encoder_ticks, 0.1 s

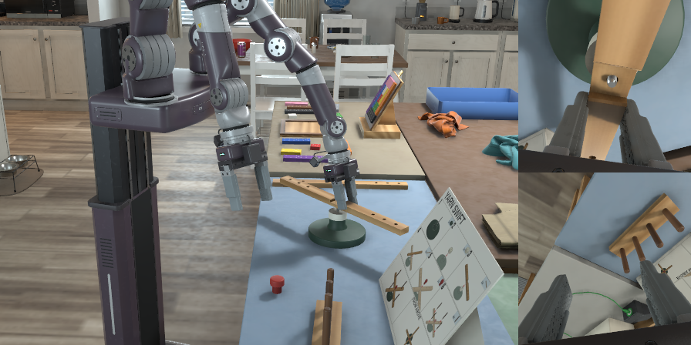R joints 30 7 55 97 -4 2 3, 387 -379 311, 28 -16 -95, 50 87 -1, 72. L joints -3 47 79 26 36 14 -62, 501 129 115, 26 -16 -95, 53 85 0, 35. Torso joints 922. Base. Camera 783 -1507 808, -30 89 -34, 95 32 0
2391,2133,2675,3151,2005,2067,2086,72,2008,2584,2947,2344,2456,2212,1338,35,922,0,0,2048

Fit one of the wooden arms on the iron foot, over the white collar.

2392,2132,2674,3153,2005,2067,2085,72,2008,2585,2953,2337,2462,2210,1333,24,922,0,0,2048
